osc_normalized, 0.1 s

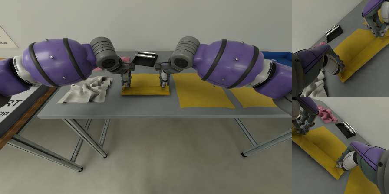R 595 -85 909, -2 0 -100, 98 18 -2, 0, tips 15 40 125, 21 50 126, 6 48 126, -12 47 122. L 595 91 908, -2 0 -100, -98 17 2, 0, tips 15 -40 124, 21 -49 125, 8 -49 125, -12 -47 122. Base. Head 0 46. Camera 187 0 1238, 70 0 -72, 0 -100 0

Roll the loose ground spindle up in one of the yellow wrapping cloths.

[0.025, -0.002, -0.023, 0.002, 0.021, 0.000, 1.00, 0.000, 0.000, 0.000, 0.000, 0.000, 0.000, 0.000, 0.000, 0.000, 0.000, 0.000, 0.000, 0.029, 0.000, -0.024, -0.001, 0.017, 0.000, 0.99, 0.000, 0.000, 0.000, 0.000, 0.000, 0.000, 0.000, 0.000, 0.000, 0.000, 0.000, 0.000, 0.000, 0.000, 0.000, 0.000, 0.000]
